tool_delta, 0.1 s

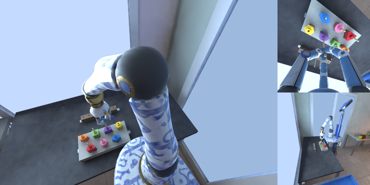R -198 596 320, -3 100 -1, -93 -3 -37, 0, tips 0 -6 146, 9 5 146, -7 4 146. Base. Camera 801, 0 75 66, 100 0 0

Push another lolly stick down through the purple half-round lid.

R500500516t500507497i488493494m512496493 B500500500
